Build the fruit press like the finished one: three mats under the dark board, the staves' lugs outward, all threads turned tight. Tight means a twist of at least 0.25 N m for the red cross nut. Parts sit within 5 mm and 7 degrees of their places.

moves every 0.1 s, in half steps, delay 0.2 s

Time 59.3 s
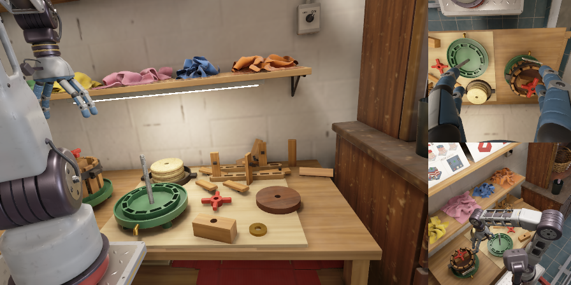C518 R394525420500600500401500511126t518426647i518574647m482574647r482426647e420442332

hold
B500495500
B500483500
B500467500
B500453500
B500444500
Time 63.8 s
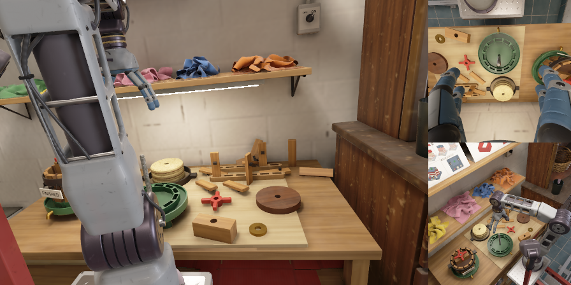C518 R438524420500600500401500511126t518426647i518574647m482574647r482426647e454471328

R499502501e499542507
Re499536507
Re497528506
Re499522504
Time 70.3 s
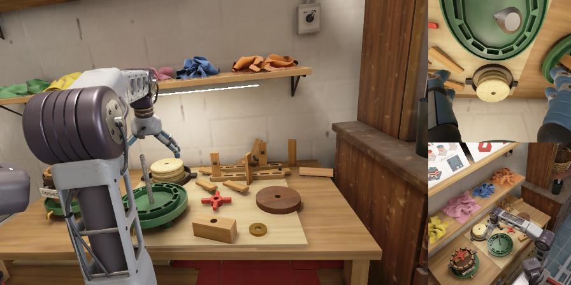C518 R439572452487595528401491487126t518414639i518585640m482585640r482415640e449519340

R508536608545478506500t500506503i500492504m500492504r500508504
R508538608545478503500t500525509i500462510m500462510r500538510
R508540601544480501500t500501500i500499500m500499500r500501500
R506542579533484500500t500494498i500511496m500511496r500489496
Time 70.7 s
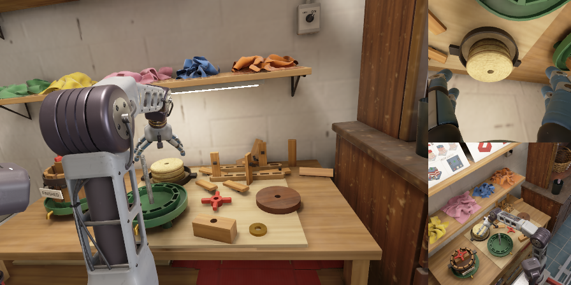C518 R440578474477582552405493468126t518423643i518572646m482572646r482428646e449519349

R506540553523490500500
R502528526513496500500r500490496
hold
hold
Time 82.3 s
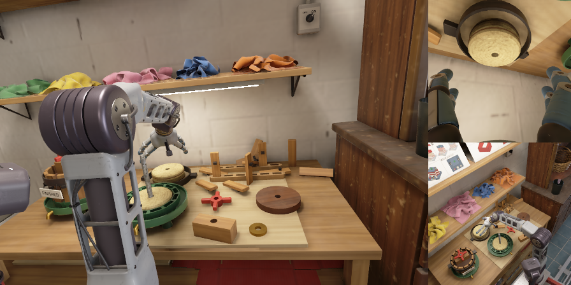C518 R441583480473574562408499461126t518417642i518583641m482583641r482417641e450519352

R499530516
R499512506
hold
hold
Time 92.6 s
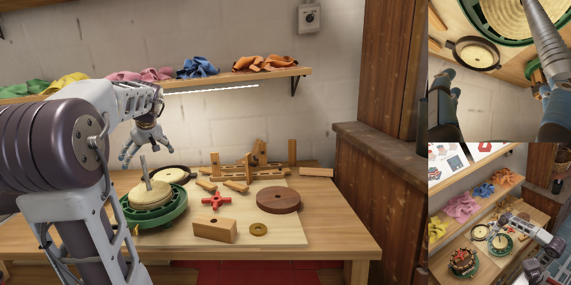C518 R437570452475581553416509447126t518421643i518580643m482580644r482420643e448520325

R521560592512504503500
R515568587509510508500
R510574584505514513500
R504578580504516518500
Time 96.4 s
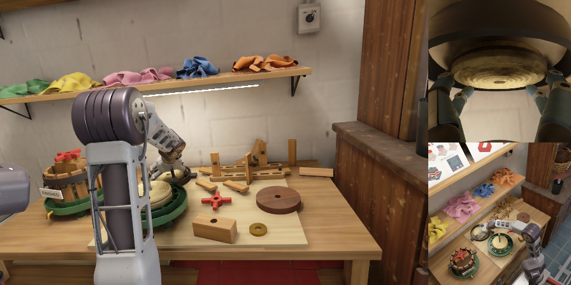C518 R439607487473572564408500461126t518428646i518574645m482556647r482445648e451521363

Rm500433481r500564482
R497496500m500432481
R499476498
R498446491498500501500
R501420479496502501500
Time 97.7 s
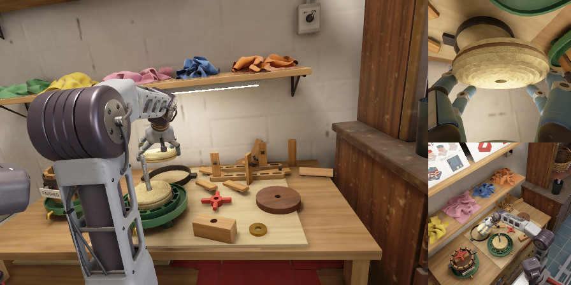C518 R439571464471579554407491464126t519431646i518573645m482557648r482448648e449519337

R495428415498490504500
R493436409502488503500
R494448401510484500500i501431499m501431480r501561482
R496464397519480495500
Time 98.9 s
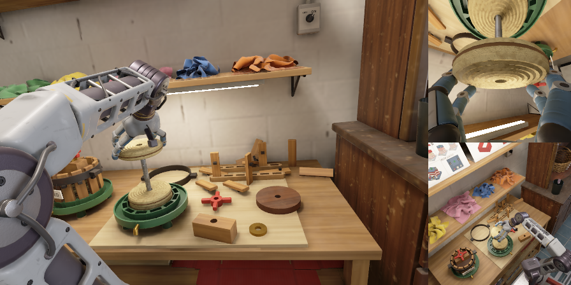C518 R437554426462572558417500445126t520431646i518573645m482557648r482448648e439526300

R501512504496500498500t498550501i502431499m501432480r502561482
R501520504495500497500i502431499m502432480r502561482
R500520503i502431499m502431480r502561482
R501518502i502431499m502431480r502561482
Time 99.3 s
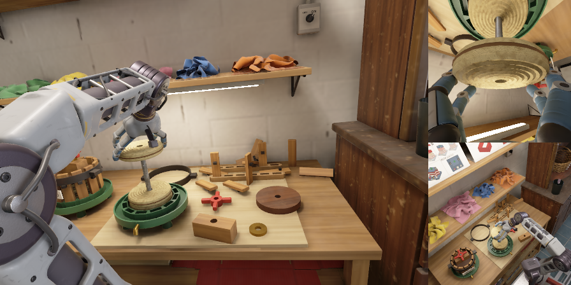C518 R437556426462574556417500444126t519431646i518573645m482557648r482448648e440526301

R500518500i502431499m502431480r502561482
R500514500i502431499m502431480r502561482
R500506500i502431499m502431480r502561482
Ri502431499m502431480r502561482
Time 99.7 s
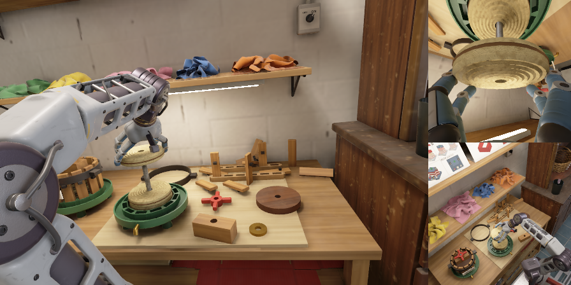C518 R437560426463574556417500445126t519431646i518573645m482557648r482448648e440526301

R502500499i502431499m502431480r502561482
Ri502430498m502431480r502561482
R500514500i503430498m502431480r502561482
R500538500i503430499m502432481r502561482
R500560500i503430498m502431480r502561482
R500570500i503430498m502431480r502561482
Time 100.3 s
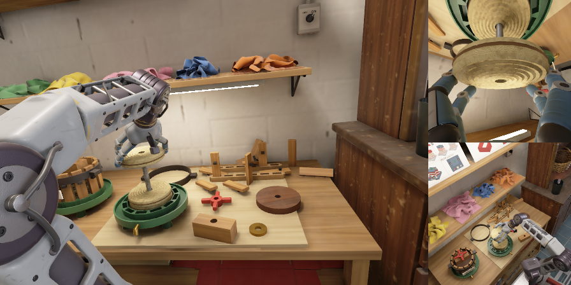C518 R437562426463574556417500444126t519431646i518573645m482557648r482448648e440526301

R499574498i503430498m502431480r503561482
R500574497i503430498m502431480r503561482
R502566499i503430498m503431480r503561482
R500550500i503430498m503431480r503561482
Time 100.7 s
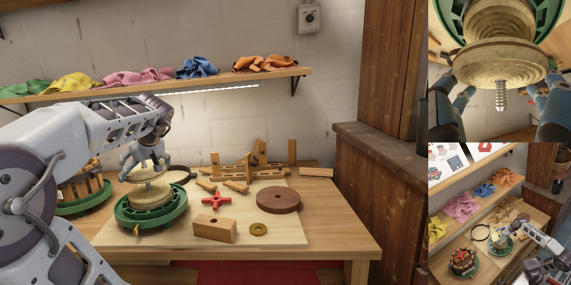C518 R437576426463574556417500444126t519431646i518573645m482557648r482448648e440526300

R500530500i503430498m503431480r503561482
R500514500i503430498m503431480r503561482
Ri503430498m503431480r503561482
Ri503430498m503432480r503561482
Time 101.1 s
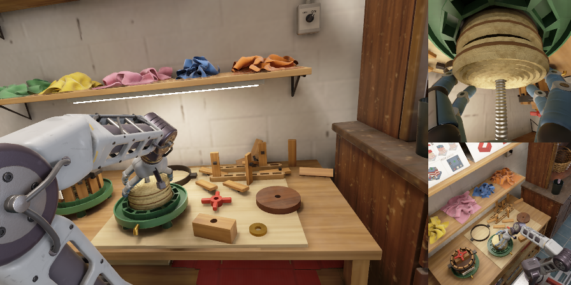C518 R437585426463574556417500444126t519431646i518573645m482557648r482448648e440526301

Rt497550501i503430498m503431480r503561482
R500500500500500500500i504430498m503431480r503561482
R500502500t498525504i502464506m502462497r502533496
Rt501500500i500500501m500500499r500500499
Rm500501500r500499500
Rt500500501i500500501r500499500
Rt500501501m500502501r500498501
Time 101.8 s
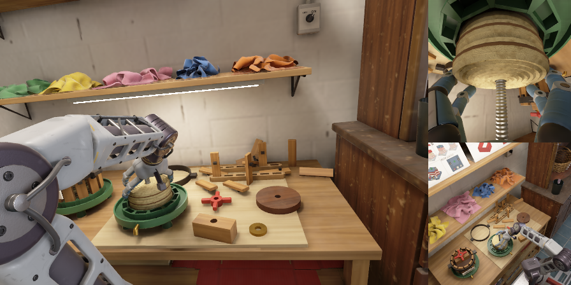C518 R437585426462574556417500444126t520428645i518575644m482557647r482447648e440526301

Rt499501501i500498502
Rt499498500i500501500m500507500r500493500
Rt499496500i500503499m500516499r500481499
Rt499493498i500506496m500522495r500471494
Rt499490495i500510493m500520493r500467489
Rt499490493i500511491m500512493r500482491
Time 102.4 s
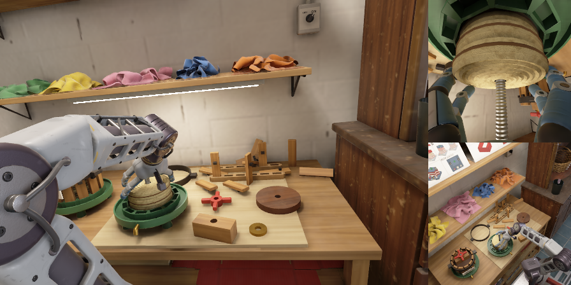C518 R437585426463574556417500444126t519423645i518580643m482570648r482436649e440526301

Rt500495496i500507495r500494496
Rt500500499i500502498m500502498r500501499
Ri500499501
Ri500497502r500501500
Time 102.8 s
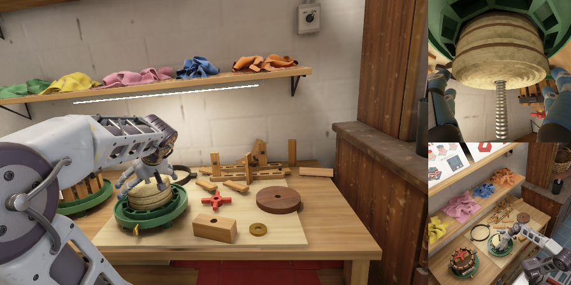C518 R437586426463574556417500444126t518413639i518590636m482584641r482414640e440526301

Ri500497503
R502488496i500497503
R509466488i500497502
R524454482497500500500
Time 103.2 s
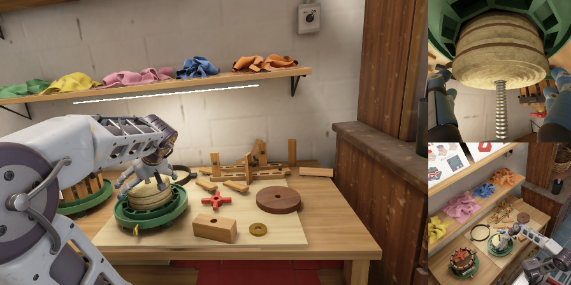C518 R437586426462574556417500444126t518415640i518588638m482585640r482415640e440526301

R548460480493500501500i500498501
R573478483486500501500
R594496487480500500500
R608510492476502498500
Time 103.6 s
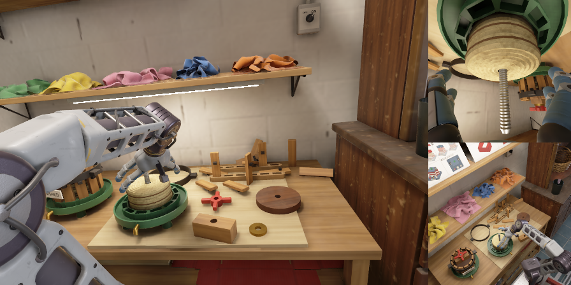C518 R444578423462576553417498445126t518415640i518585640m482585640r482415640e434526303

R610518495475504497500
R610522498475506497500
R610526501475508494500
R611528502475512494500
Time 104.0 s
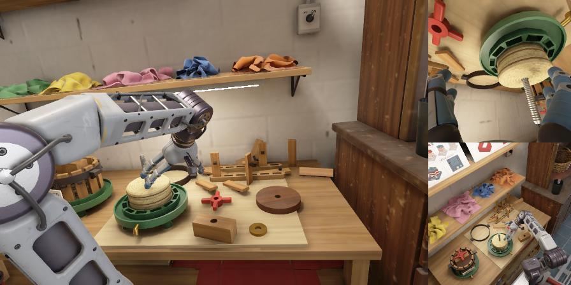C518 R465579421464584541416490447126t518415640i518585640m482585640r482415640e435521320

R609528504475514491500
R609528506477514490500
R607526508477514487500
R607528508478516484500
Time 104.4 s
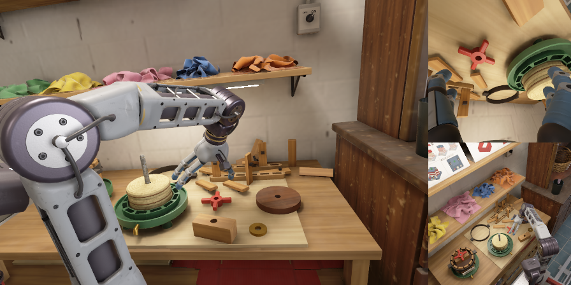C518 R487585421470591529411485456126t518415640i518585640m482585640r482415640e445519335

R607526508479516483500
R606526509481514482500
R606526509481510482500
R606528506481510482500
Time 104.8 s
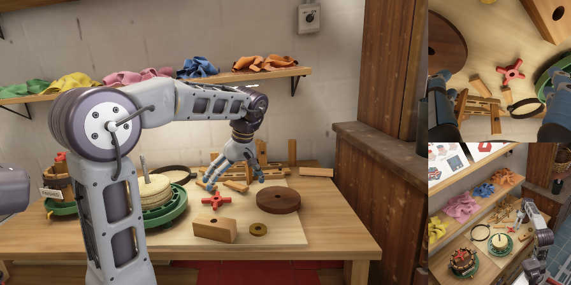C518 R510590422482597517406488468126t518415640i518585640m482585640r482415640e457519347

R605530504480508480500
R591530505484506482500
R568532505487504487500
R542524502493502491500
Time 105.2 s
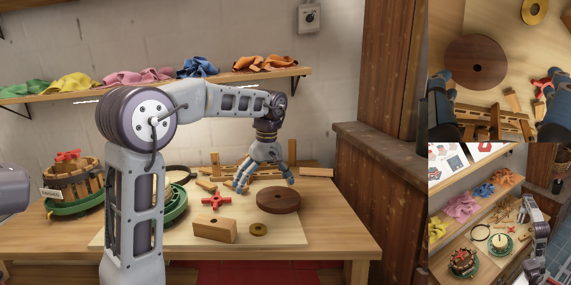C518 R532596423495600505403496475126t518415640i518585640m482585640r482415640e468522357

R518514501
hold
hold
hold
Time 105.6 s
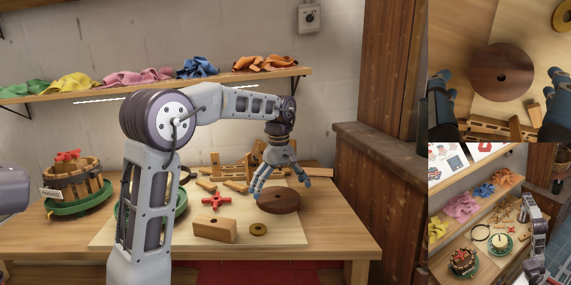C518 R539600423500600500403500476126t518415640i518585640m482585640r482415640e472523360

R492518506
R489538511
R490548510
R495540504
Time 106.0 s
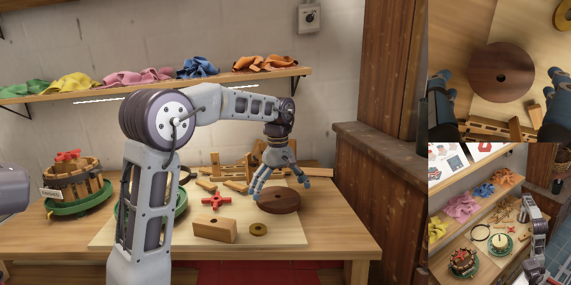C518 R538603424500600500403500476126t518415640i518585640m482585640r482415640e472523361

R499524498
R500510500
hold
hold
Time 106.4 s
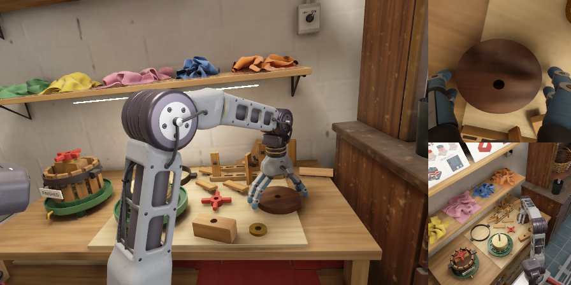C518 R538609425500600500403500476126t518415640i518585640m482585640r482415640e472524361

Ri500498501m500497501r500502501
Rt500504503i500495504m500494504r500505504
Rt500507505i500492505m500491505r500509505
Rt500510506i500489505m500489505r500511505
Rt500510505i500488504m500488504r500512504
Rt500509502i500489502m500490502r500510502
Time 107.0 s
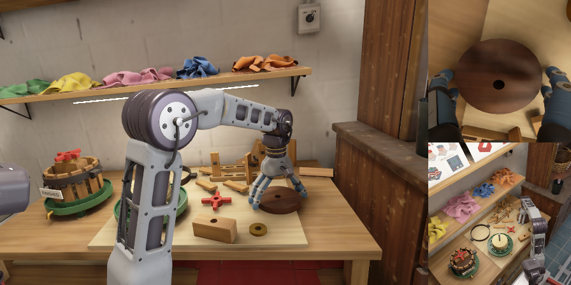C518 R538609425500600500403500476126t518420643i518580644m482578644r482421644e472524362

Rt500507501i500495501m500496501r500496499
Rt500502500i500485504m500486504r500516505
Rt500520505i500457506m500457505r500545506
Rt500540505i500432498m500432497r500570499
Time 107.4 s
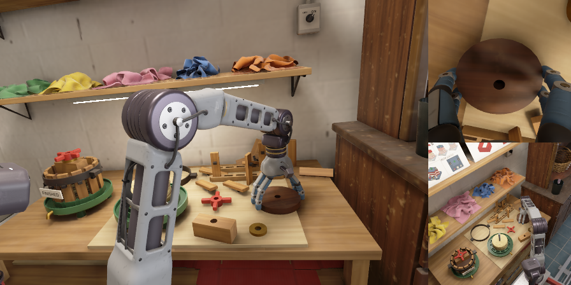C518 R538609425500600500403500476126t518427646i518572645m482572646r482425645e472524362

Rt500546504i500427494m500427493r500576495
Ri500428493
R499496498
R494480499
R486458498500498500500
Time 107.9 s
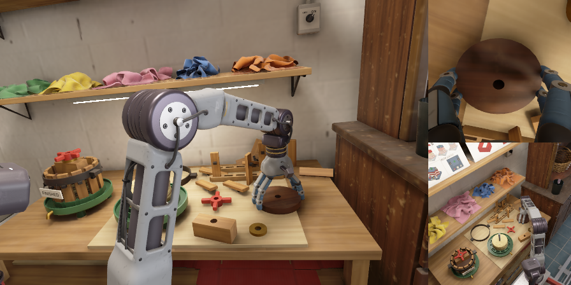C518 R538609425500600500403500476125t519428646i518569647m482568647r482428646e472524362

R459442499499492498500
R432432497497486500500
R412428498497482500500
R406432497498480501500
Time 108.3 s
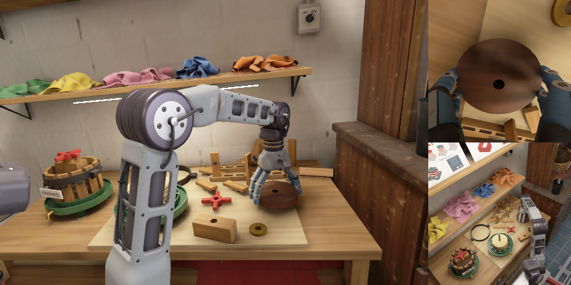C518 R532601424501600500404500473125t519428646i518569647m482568647r482428646e466522357

R402434498500476503500
R402436498498474504500
R403436499499472506500
R403436499502470509500
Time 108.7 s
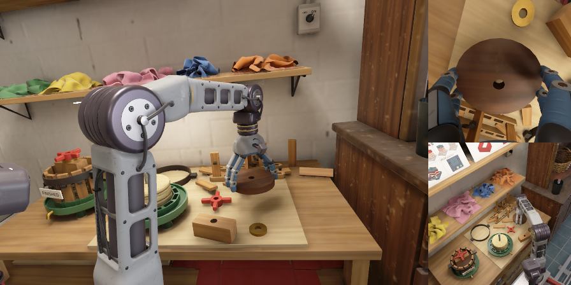C518 R513587424500600499409499459125t519428646i518569647m482568647r482428646e456519349

R402436501505466509500
R403436502506464511500
R401438504506464511500
R400440502507464509500
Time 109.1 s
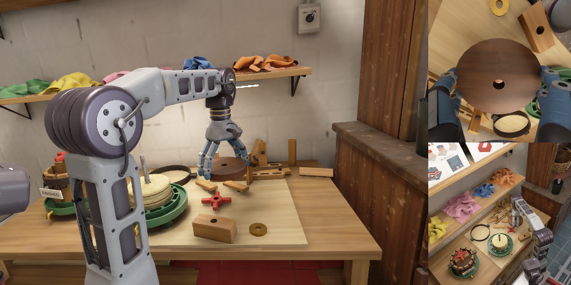C518 R493574423496600500420496440125t519428646i518569647m482568647r482428646e450519341

R396444503508462507500
R394448501505462503500
R391456504504462499500
R390462502503464498500
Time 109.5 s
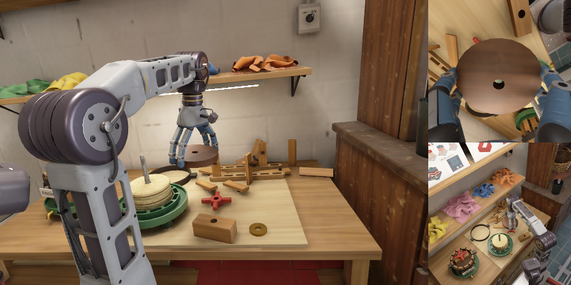C518 R472562424491600502439496421125t519428646i518569647m482568647r482428646e448519335

R384470501502464493500t499545503i501428493m501429492r501573494
R387482502500468490500
R406494500499474488500
R432506500495482491500
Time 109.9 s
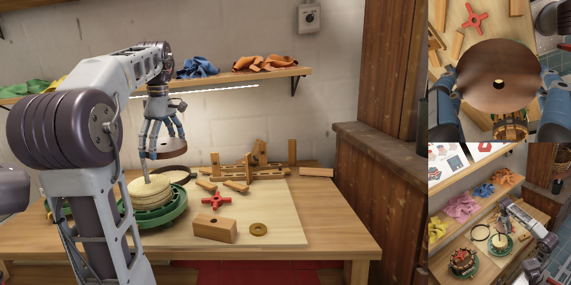C518 R450555424495600502461500408125t519428646i518569647m482568647r482428646e449519333

R462508500496490495500
hold
hold
R501500502501500502500
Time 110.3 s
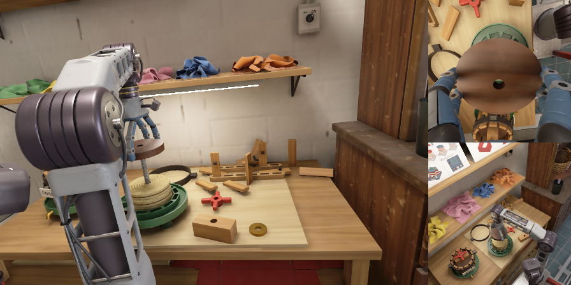C518 R438556424501600500472500404125t519428646i518569647m482568647r482428646e450519335

Rt499545503i501428493m501428492r501573495
R500498500
R500500500
R502506499t499546503i501428493m501429492r501573495
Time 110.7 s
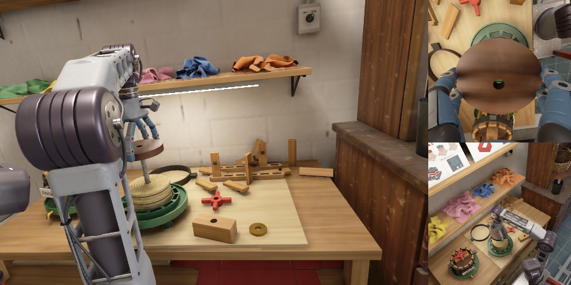C518 R438556424500600500472500404125t519428646i518569647m482568647r482428646e450519334

R504514499i501428493m501429492r501573495
R504518499i501428493m501429492r501572495
R502518499i501428493m501428492r501572495
R502516499i501428493m501429492r501572495
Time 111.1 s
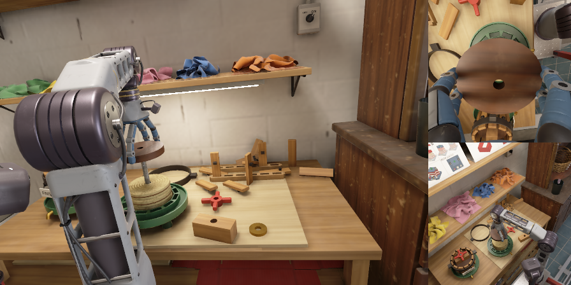C518 R439559424500600500472500404125t519428646i518569647m482568647r482428646e450519334

R500514500i501428493m501429492r501572495
R500510500i501428493m501429492r501572495
Ri501428493m501429492r501572495
Ri501428493m501429492r501572495
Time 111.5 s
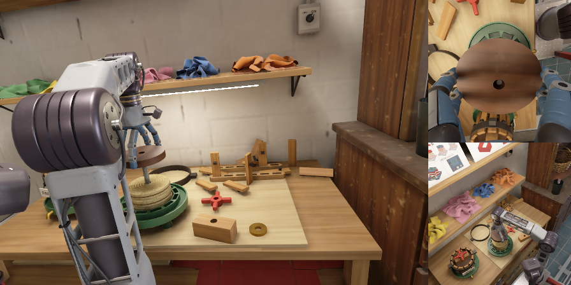C518 R439562424500600500472500404125t519428646i518569647m482568647r482428646e450519333

Ri501428493m501429492r501572495
R500500500i501428493m501429492r501572495
R500518500i501428493m501429492r501572495
R500538500i501428493m501429492r501572495
R500552500i501428493m501429492r501572495
R500556500i501428493m501429492r501572495
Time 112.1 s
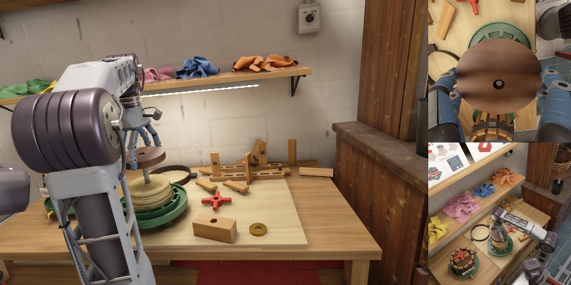C518 R439564424500600500472500404125t519428646i518569647m482568647r482428646e450519332

R500556500i501428493m501429492r502572495
R502552499i502428493m502429492r502572495
R502542499i502428493m502429492r502572495
R500528500i502428493m502429492r502572495
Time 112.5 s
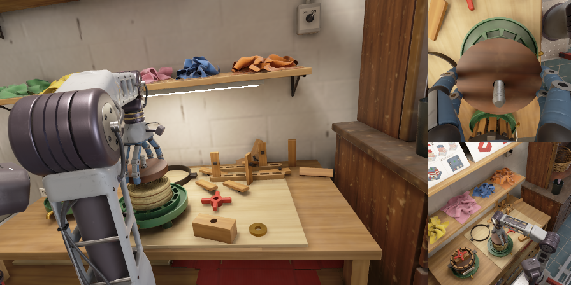C518 R439576424500600500472500404125t519428646i518569647m482568647r482428646e450519331

R500514500t499547503i502428493m502429492r502572495
Ri502428493m502429492r502572495
Ri502428493m502429492r502572495
Ri502428493m502429492r502572495
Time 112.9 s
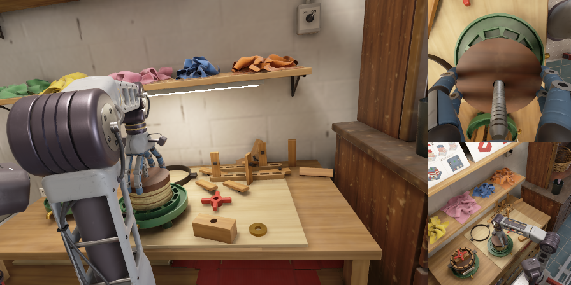C518 R439581424500600500472500404125t519428646i518569647m482568647r482428646e450519331

R500500500t499534505i501444500m501445500r501555502
Rt499512503i500481504m500481504r500519505
Rt500499500i500500501m500500501r500500501
Ri500500501m500500501
Ri500500501m500500501r500500501
Rt500500501r500501501
Rt500498500i500501500m500501500r500499500
Rt500495498i500505498m500505498r500496498
Rt500492495i500509495m500510495r500492495
Rt500492495i500510495m500511494r500491494
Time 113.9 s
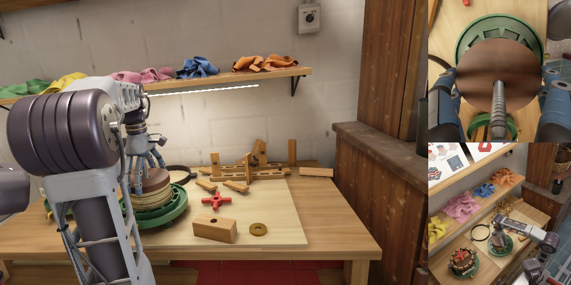C518 R439581424500600500472500404126t519424646i518574646m482573647r482424645e450519331

Rt500496497i500506496m500507496r500495497
hold
hold
Rr500501501
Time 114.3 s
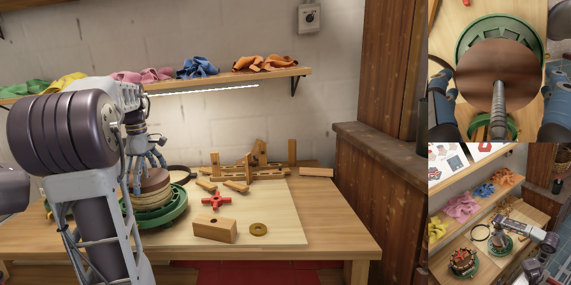C518 R439581424500600500472500404126t519417641i518583641m482583641r482416641e450519331

R500496500
R500476500r500501500
R500454500
R498444501
R498448501
